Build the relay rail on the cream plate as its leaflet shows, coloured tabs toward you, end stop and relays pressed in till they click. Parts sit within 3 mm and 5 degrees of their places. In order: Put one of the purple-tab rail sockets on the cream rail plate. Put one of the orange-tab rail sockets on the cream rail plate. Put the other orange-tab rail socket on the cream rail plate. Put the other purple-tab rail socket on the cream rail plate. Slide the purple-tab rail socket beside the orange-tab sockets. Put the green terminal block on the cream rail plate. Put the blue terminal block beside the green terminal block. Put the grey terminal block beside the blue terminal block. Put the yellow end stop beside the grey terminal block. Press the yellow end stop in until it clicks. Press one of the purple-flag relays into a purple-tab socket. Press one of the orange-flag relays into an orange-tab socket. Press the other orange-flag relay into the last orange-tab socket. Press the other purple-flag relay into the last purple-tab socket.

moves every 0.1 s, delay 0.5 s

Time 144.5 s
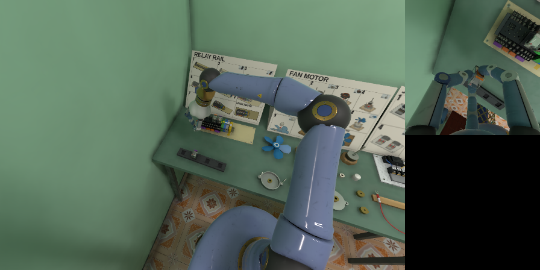C553 R494643378477597511591526467017t500493643i519510645m482510645e566570315 E520553

R504518506
R501513502501500499500
R500507500
hold
hold
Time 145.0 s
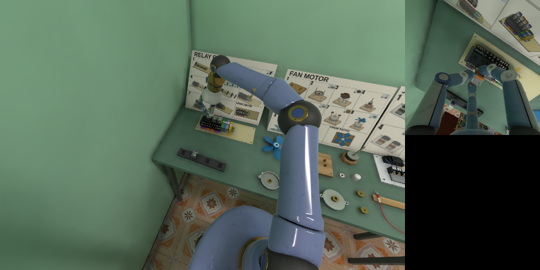C553 R508646398484598510593518469017t500493644i519510645m482510645e560581322 E520553

R500500500
hold
hold
hold
R501500499500500499500
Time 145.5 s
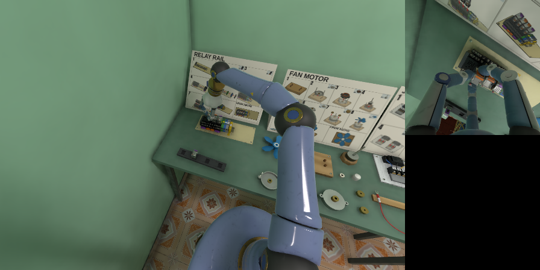C553 R509652399486598511594517469017t500493644i519510645m482510645e560584324 E520553

R502502499499500498500t500518488m532484476
R502504499499501496500
R502505500499501496500
R503503500499501497500
R502502500500500498500t500518489i466484475
R500502499
hold
R500501500
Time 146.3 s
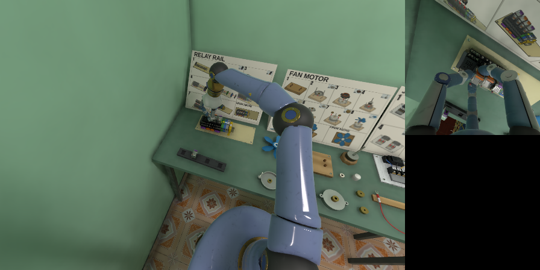C553 R510654399490599511594513468017t500493644i519510645m482510645e559584324 E520553

R500500500
hold
hold
hold
hold
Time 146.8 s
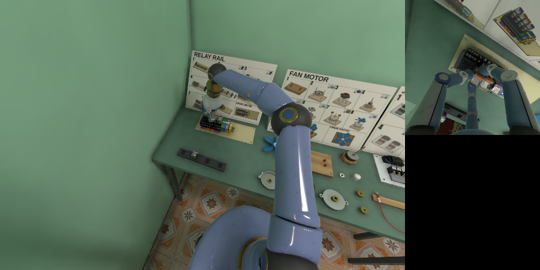C553 R510655399492599510594511468017t500493644i519510645m482509644e558584324 E520553

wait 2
R499501501
R498501501
R497501500
R498501497
R499501495
R499501494498500501500
R499501494497500501500
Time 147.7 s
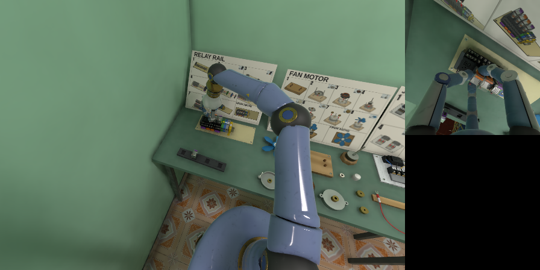C553 R510655399492599510594511468017t500493644i519510645m482509644e557584324 E520553

R500502496496500501500
R500502497494500502500
R499504498494500502500
R499506499
R500508499t500517490i464486475
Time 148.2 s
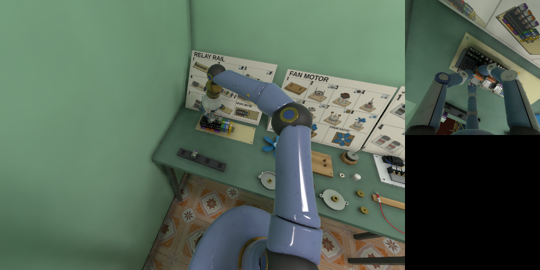C553 R509655398491599510594511468017t500492644i520509645m482509644e558584324 E520553

R500510501
R500512501
R500513501t500522484i468484478m531484478
R501511501
hold
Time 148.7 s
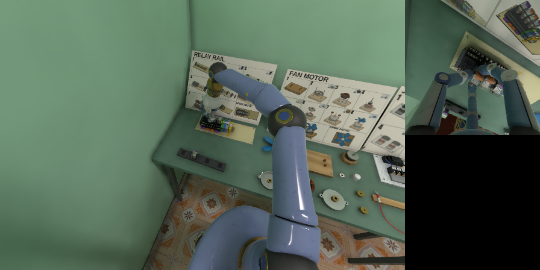C553 R510655398490599505594511467017t500492644i520509644m482509644e556587325 E520553

hold
R500508501t500511493i482491491m517491491
R500506501t500500501i499500500m501500500
R500505501t500499500i501500500m499500500
R500503501t500499500i501500500
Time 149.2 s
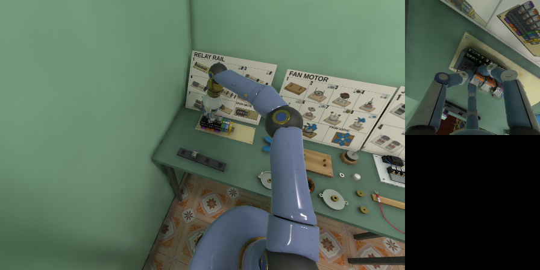C553 R510657399490599504594511467016t500493643i519509644m482509644e555588327 E520553

R501500500t500498499i501501500m500501500
R501498500t500497500i502502500m499502500
R500497500t500485502i507506501m493506501
R500496500t500484502i508506501m491508501
R500492500t500487502i505504501m493505501
R500487499t500493501i501501501m498501501
R499478495500500501500i498500501m502499501
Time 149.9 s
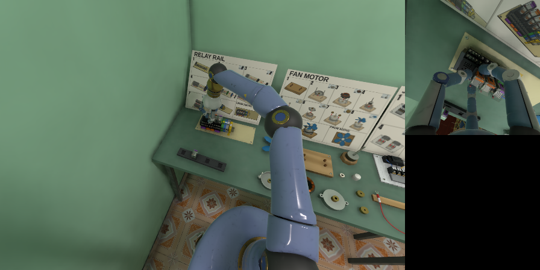C553 R510657399490599503594511467021t500491643i522510645m479510645e555589326 E520553

R497472487501500502500i497499501m503498501
R492479468502501504500i497499500m503498500
R487490449502501506500m502499500
R485497438502501507500
R484500437502501508500
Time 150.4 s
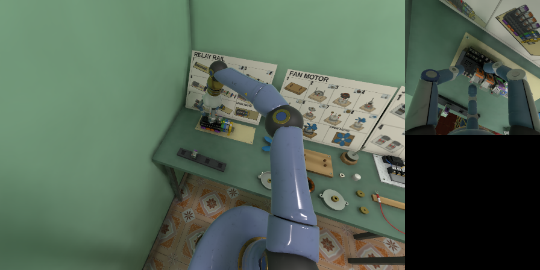C553 R510654399490599503594511467046t500473646i529516646m471517646e555587326 E520553

R485501439501502508500
R486500442501502508500
R487500449501501507500
R489502457500501506500
R492509469500500504500
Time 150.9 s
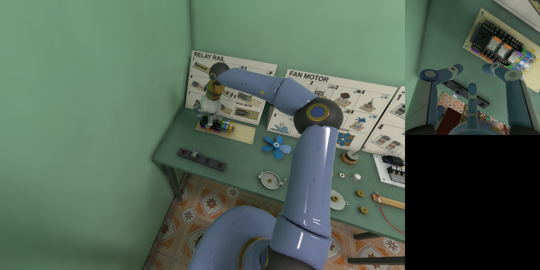C553 R504645380482598508592520467042t500471646i525515647m475515646e568572316 E520553

R495514481500500503500
R498513491
R499509497
R500505500
R500502500
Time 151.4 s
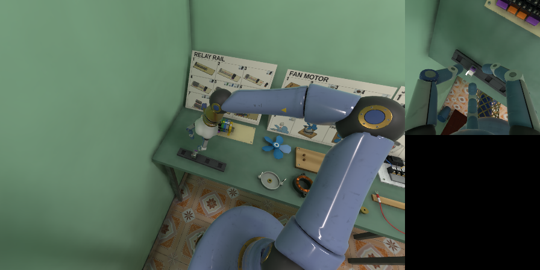C553 R496646352470595513588532465042t500471646i525515646m475515646e578559301 E520553

hold
hold
hold
R499504501
R497509501
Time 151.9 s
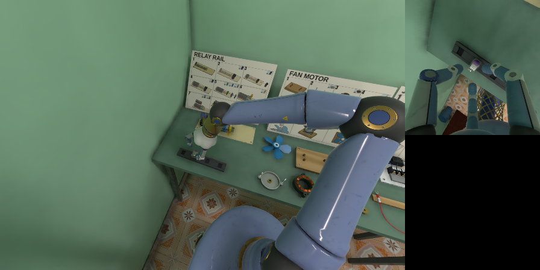C553 R495651347468594513587534465042t500471646i525515646m475515646e578559301 E520553

R495515502
R495518502
R495517502
R496514502
R497510501
R498506501
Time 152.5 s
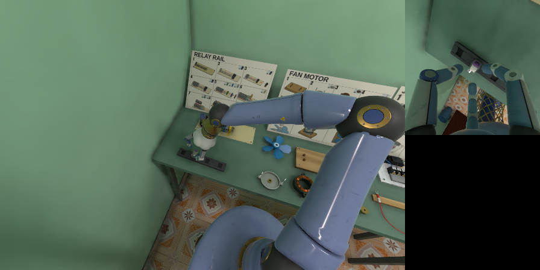C553 R494654347468594512587535466042t500471646i525515646m475515646e577560302 E520553

R499503500
hold
hold
hold
hold
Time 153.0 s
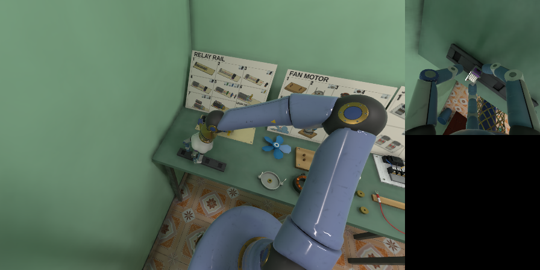C553 R492661348468594512587535466042t500471646i525515646m475515646e574563307 E520553

Rt500504500i496498500m504498500
hold
Rt500504500i496498500m504498500
Rt500504500i496497500m504497500
Ri496497500m504497500
Rt500504501i501500500m501500500
Rt500504501i500501500m500501500
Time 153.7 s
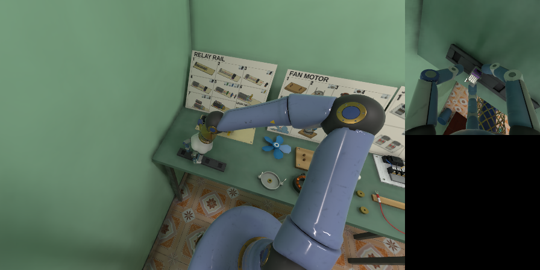C553 R491662348468594512587535466038t500473646i524514647m476514647e573563307 E520553

Rt500504500
Rt500506500
Rt500506500
Rt500505500
Rt500501499i498499499m503498499
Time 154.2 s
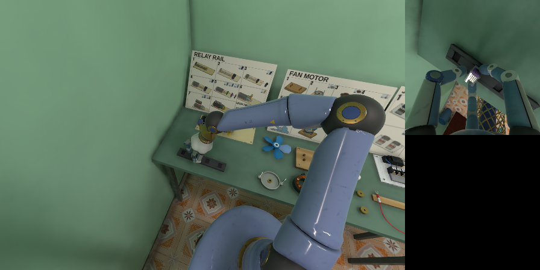C553 R491662348468594512587535466030t500479647i521512647m479512647e573563307 E520553

Rt500511494i484490492m517490492
Rt500521487i472483482m529483482
Rt500527482i465480474m535480473
Rt500525483m534481474
Rt500524484i466482475
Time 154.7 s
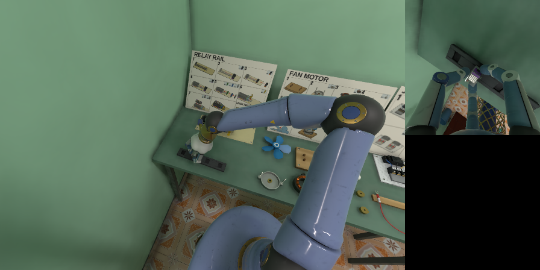C553 R491662348468594512587535466026t500486647i521513647m479512647e573563307 E520553

Rm534482475
Rt500523485
hold
hold
R500495500
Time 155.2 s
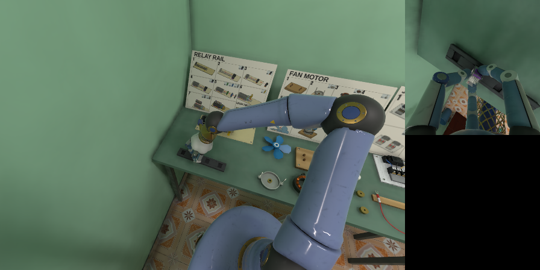C553 R491662348468594512587535466019t500490644i519510645m482510646e573563307 E520553

R500488500
R500477501
R501468505500500499500
R503463518500499498500
R506464532500499497500
R508477547499499496500
R510490556500499495500i465483475m535483474
R511498560500499494500
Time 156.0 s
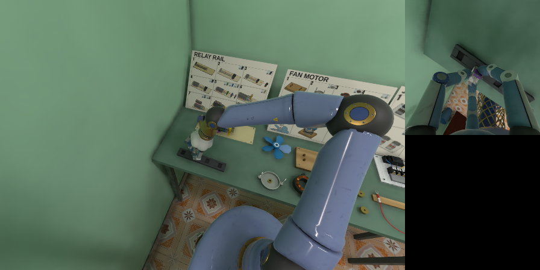C553 R492655349468594513587534465019t500490644i519510645m482510646e574561305 E520553

R511500559501499494500
R510501557501499494500
R510502554501499494500
R508506545502499495500
R506512536502500496500
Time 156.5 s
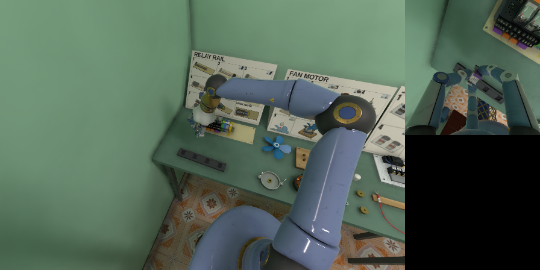C553 R496643370474596512590528467019t500490644i519510645m482510646e572565309 E520553

R504517522
R502520511501500498500
R501516504
R500511502
R500505500t500522486i464484474
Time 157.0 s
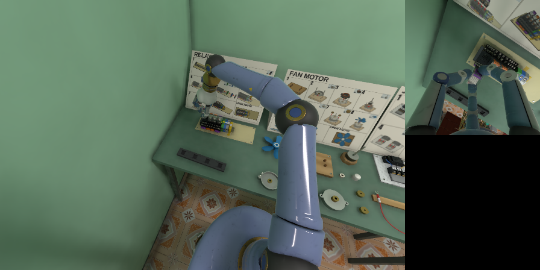C553 R502644397483598511593519469019t500490644i519510645m482510646e558579322 E520553

hold
hold
hold
hold
R501500500
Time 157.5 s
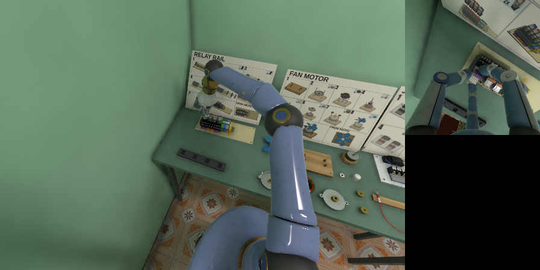C553 R503652402485598511593517469019t500490644i519510645m482510646e554586325 E520553

R503502499501500501500
R505503498
R505503498501500502500t500521486m536483473
R503502499
R502501500
R500501500
R500502500
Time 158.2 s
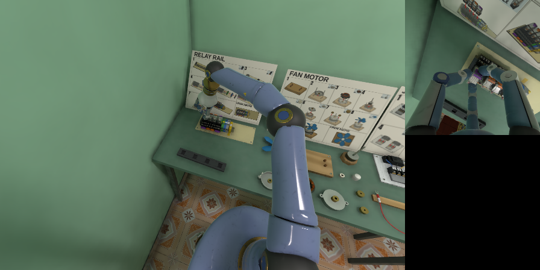C553 R504653401485598512593518469019t500490644i519511645m482510646e555586325 E520553

hold
R500501500t500520487
R500501500
R500502500
R500500500
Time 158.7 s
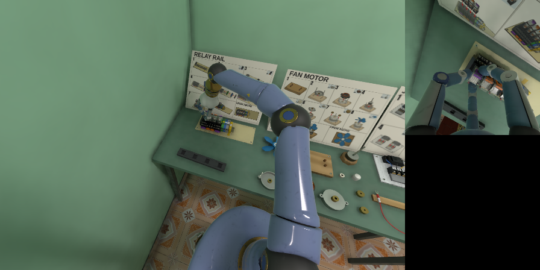C553 R505654401483598513593520469019t500490644i519511645m482510646e558586325 E520553

hold
Rt500520488i463484473m537484473
hold
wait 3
R499501500
R498502500
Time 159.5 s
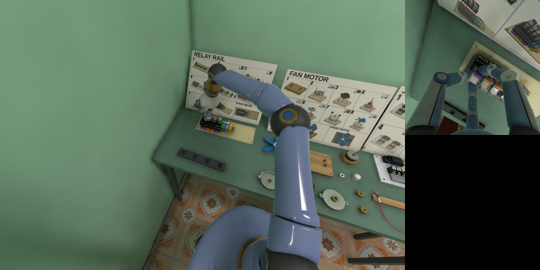C553 R505654401483598513593520469019t500490644i519511645m482511646e558586325 E520553

R497502500
R497502497
R498502495
R500501494499500500500
R500501494497500501500t500519489i463485474m537483472
R500501496495500501500
R500502497494499502500
R500504498495499502500
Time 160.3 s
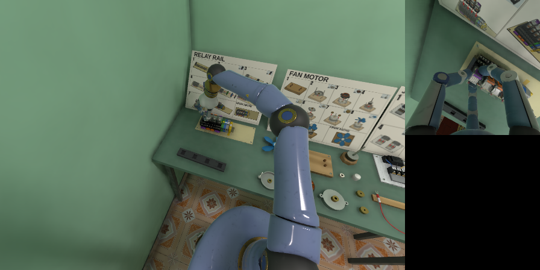C553 R504654401483598513593520469019t500490644i519511645m482511646e558586325 E520553

R500506499496500501500
R500508500
R500510501
R501512501
R501513502
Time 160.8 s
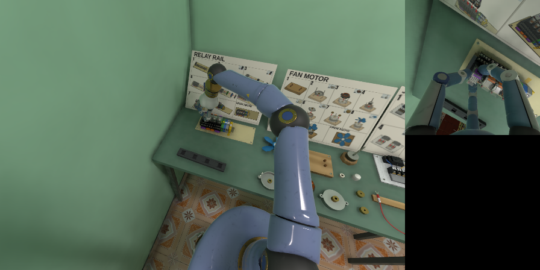C553 R504655400482598509593520468019t500490645i520510645m483511646e558587325 E520553

Rt500524484i466482476m533481475
R500510501
hold
hold
R500508501t500512493i481490490m518490490
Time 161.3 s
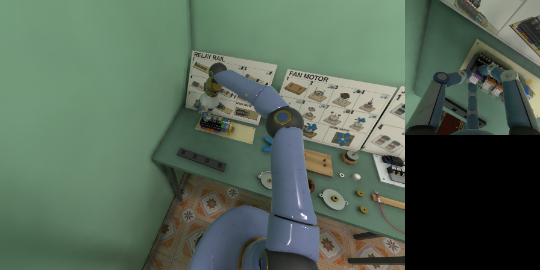C553 R504656401481598507592520467019t500490645i519510645m482510646e556589327 E520553

R500506501t500500501i499500500m501500500
R500505501t500499500i501500500m500501500
R500504501t500499500i501501500m500501500
R500501500t500499499i501501500m500501500
R501498500t500497500i502502500m499501500
R501497500t500486501i508506501m493505500
R500496500t500483501i511508501m489508500
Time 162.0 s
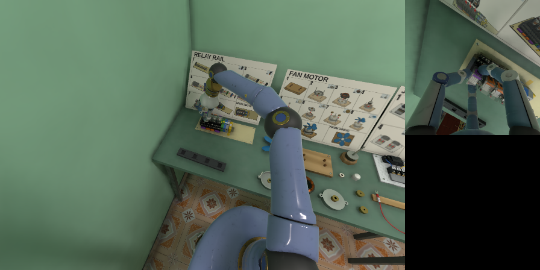C553 R504657401481598506592520467022t500488645i520510645m480510646e555590327 E520553

R500493500t500486501i507506501m492505500
R500488500i502502501m497502501
R501479499i498499500m502499500
R503470498t500498500i497498500m502499500
R510463495501500502500
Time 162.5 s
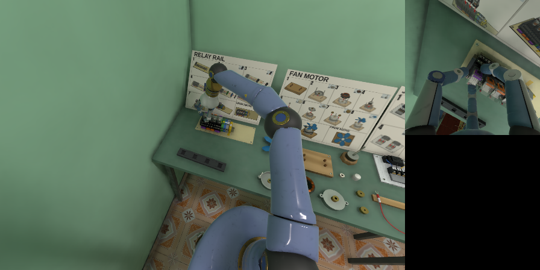C553 R505656401481598506592520467036t500479645i526514646m476513646e555590327 E520553

R518460491502500504500
R528463486502500505500
R533470483501499506500
R533476483501499506500
R529481485501500505500
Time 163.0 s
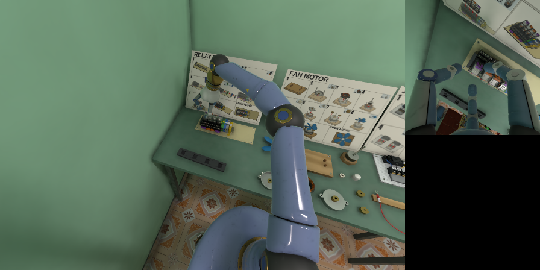C553 R505646401481598506592520467049t500468646i528516647m472516646e555586325 E520553

R523485488501500504500
R518488491500500504500
R513492494500500503500
R507495496
R503498498
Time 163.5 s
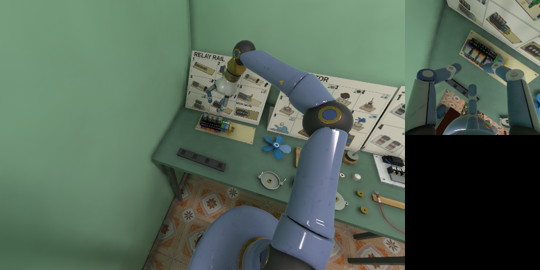C553 R520629393472595510590530469048t500468646i528516647m472516646e572575316 E520553

hold
hold
hold
hold
hold
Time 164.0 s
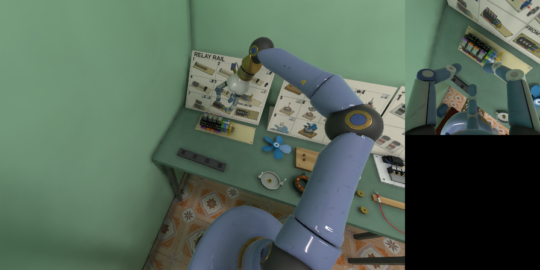C553 R527625389468594511589534469048t500468646i528516647m472516646e582572309 E520553

hold
hold
hold
hold
hold
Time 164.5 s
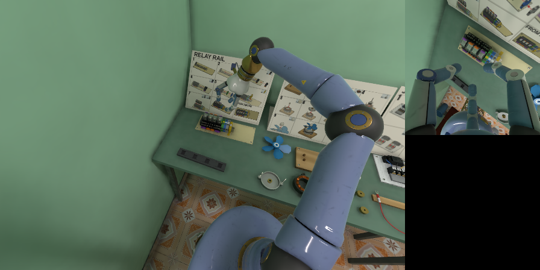C553 R527625389468594511589534469048t500468646i528516647m472516646e582572309 E520553

hold
hold
hold
hold
hold
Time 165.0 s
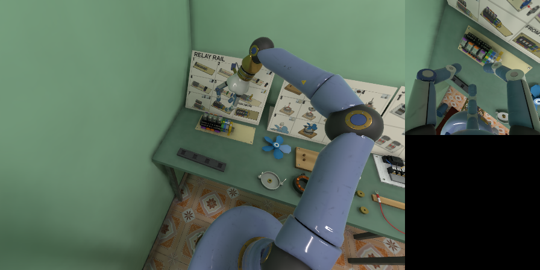C553 R527625389468594511589534469048t500468646i528516647m472516646e582572309 E520553

done
